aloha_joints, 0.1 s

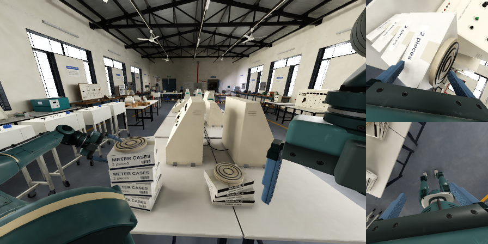R joints 129 11 -82 98 131 -98 93, 287 27 524, 0 0 -100, 0 -100 0, 110. L joints 91 124 -89 68 137 -71 18, 209 731 358, 78 -12 -62, 61 -9 79, 110. Torso joints 486. Camera 93 68 680, 65 70 -29, 73 -68 0
[1.595, 2.162, -1.554, 1.192, 2.393, -1.245, 0.318, 1.00, 2.259, 0.191, -1.434, 1.713, 2.285, -1.704, 1.620, 1.00, 0.486]

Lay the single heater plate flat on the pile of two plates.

[1.622, 2.145, -1.597, 1.180, 2.391, -1.213, 0.287, 1.00, 2.260, 0.192, -1.434, 1.713, 2.286, -1.704, 1.620, 1.00, 0.486]
